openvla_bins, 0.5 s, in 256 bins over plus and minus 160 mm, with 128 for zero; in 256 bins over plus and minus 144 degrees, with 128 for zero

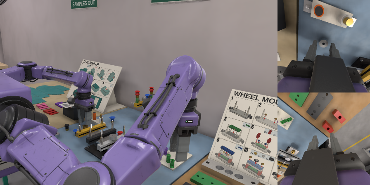R 105 158 582, -4 96 27, 18 27 -95, 38. L -267 144 1077, -3 96 27, 80 19 -57, 40. Base. Camera 477, 4 -96 -27

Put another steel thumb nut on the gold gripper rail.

128 128 128 128 128 128 103 127 145 132 128 128 128 109 128 128 128
